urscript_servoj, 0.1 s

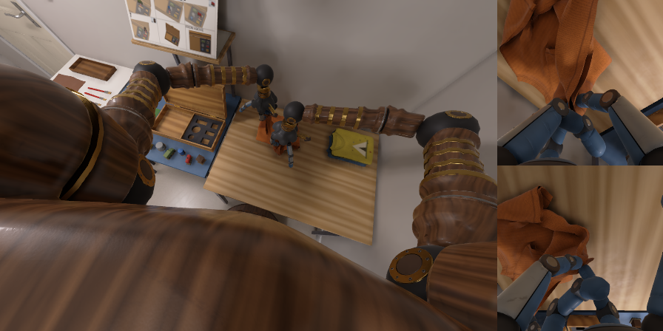R joints 28 74 -114 107 63 -70 -41, 562 -6 131, 7 4 -100, -62 78 -1, 1, tips 0 -9 178, 140 0 161, -1 12 179, 26 0 113. L joints 38 69 -103 93 67 -73 58, 692 118 146, 6 -9 -99, -100 1 -6, 0, tips 0 3 174, -26 0 114, 0 -17 181, -141 0 161. Torso joints 495. Base. Head 18 69. Camera 92 18 933, 34 11 -93, 31 -95 0
servoj([0.4804, 1.2976, -1.9968, 1.8655, 1.0949, -1.2150, -0.7118]) # right
rq_move(254) # right
set_thumb([0.000, -0.009, 0.178]) # right
set_index([0.140, 0.000, 0.161]) # right
set_middle([-0.001, 0.012, 0.179]) # right
set_ring([0.026, 0.000, 0.113]) # right
servoj([0.6713, 1.2016, -1.7917, 1.6227, 1.1746, -1.2791, 1.0156]) # left
rq_move(255) # left
set_thumb([0.000, 0.003, 0.174]) # left
set_index([-0.026, 0.000, 0.114]) # left
set_middle([0.000, -0.017, 0.181]) # left
set_ring([-0.141, 0.000, 0.161]) # left
set_torso([0.495])
set_base([0.000, 0.000, 0.0000])
set_head([0.3135, 1.1987])

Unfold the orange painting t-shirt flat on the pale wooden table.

servoj([0.5038, 1.3183, -2.0135, 1.9054, 1.1009, -1.2033, -0.7878]) # right
rq_move(255) # right
set_thumb([0.000, -0.003, 0.175]) # right
set_middle([0.000, 0.005, 0.175]) # right
set_ring([0.026, 0.000, 0.114]) # right
servoj([0.6874, 1.2112, -1.7958, 1.6730, 1.1877, -1.3045, 1.0461]) # left
set_thumb([0.000, 0.001, 0.173]) # left
set_middle([0.000, -0.006, 0.175]) # left
set_base([0.000, 0.000, 0.0004])
set_head([0.3134, 1.1973])
